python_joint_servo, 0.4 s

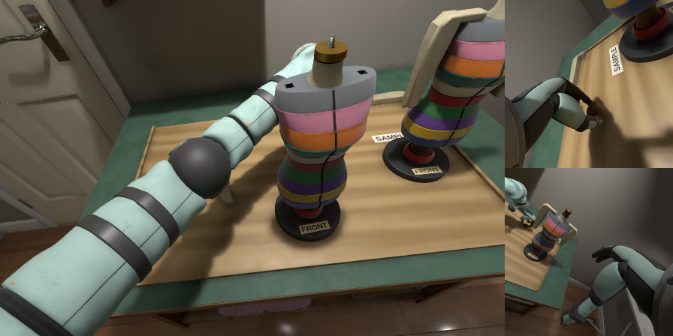R joints 112 116 -40 111 143 -109 62, 422 -373 407, 17 2 -98, 98 8 17, 81, tips 13 -20 98, 18 98 99, 3 99 100. L joints 94 14 -30 37 71 -75 13, 753 -4 47, 0 0 -100, -79 61 0, 13, tips 13 -21 104, 13 -56 105, 5 -37 58. Torso joints 108. Base. Head 18 31. Camera 246 26 441, 60 27 -76, 29 -95 -10
right.servo_j([1.955, 2.033, -0.692, 1.929, 2.500, -1.904, 1.088])
right.gripper.move(0.081)
right.move_thumb(0.013, -0.020, 0.098)
right.move_index(0.018, 0.098, 0.099)
right.move_middle(0.003, 0.099, 0.100)
left.servo_j([1.642, 0.248, -0.520, 0.643, 1.232, -1.313, 0.228])
left.gripper.move(0.013)
left.move_thumb(0.013, -0.021, 0.104)
left.move_index(0.013, -0.056, 0.105)
left.move_middle(0.005, -0.037, 0.058)
torso.move(0.108)
base.move(0.000, 0.000, 0.000)
head.move(0.316, 0.549)

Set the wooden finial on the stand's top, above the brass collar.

right.move_index(0.018, 0.099, 0.098)
left.servo_j([1.647, 0.367, -0.458, 0.928, 1.349, -1.629, 0.463])
left.gripper.move(0.000)
left.move_thumb(0.014, -0.033, 0.101)
left.move_index(0.014, -0.045, 0.102)
left.move_middle(0.005, -0.037, 0.055)
head.move(0.314, 0.549)
